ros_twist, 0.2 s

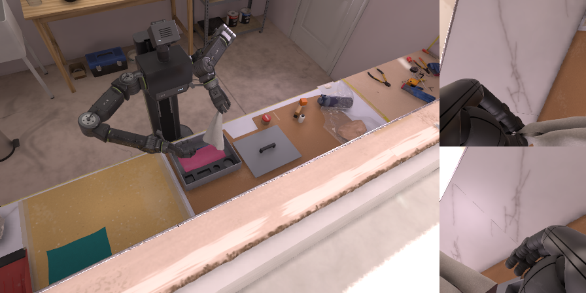R 538 -77 191, 1 100 -4, 100 -1 0, 35, tips 12 15 105, 18 63 105, 3 63 105, -10 64 102, -23 65 92. L 559 64 392, 16 40 -90, -97 22 -7, 0, tips 12 -32 105, 19 -43 106, 3 -41 106, -11 -38 102, -23 -40 92. Base. Camera 1190 -386 1248, -46 33 -83, 50 86 7

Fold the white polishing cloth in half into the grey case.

right_twist: {linear: {x: 0.000, y: 0.000, z: 0.000}, angular: {x: 0.00, y: 0.00, z: 0.00}}
right_gripper: {position: 0.036}
right_thumb: {thumb_x: 0.000, thumb_y: 0.000, thumb_z: 0.000}
right_index: {index_x: 0.000, index_y: 0.000, index_z: 0.000}
right_middle: {middle_x: 0.000, middle_y: 0.000, middle_z: 0.000}
right_ring: {ring_x: 0.000, ring_y: 0.000, ring_z: 0.000}
right_little: {little_x: 0.000, little_y: 0.000, little_z: 0.000}
left_twist: {linear: {x: 0.000, y: 0.000, z: 0.000}, angular: {x: 0.00, y: 0.00, z: 0.00}}
left_gripper: {position: 0.000}
left_thumb: {thumb_x: 0.000, thumb_y: 0.000, thumb_z: 0.000}
left_index: {index_x: 0.000, index_y: 0.000, index_z: 0.000}
left_middle: {middle_x: 0.000, middle_y: 0.000, middle_z: 0.000}
left_ring: {ring_x: 0.000, ring_y: 0.000, ring_z: 0.000}
left_little: {little_x: 0.000, little_y: 0.000, little_z: 0.000}
cmd_vel: {linear: {x: 0.000, y: 0.000}, angular: {z: 0.00}}
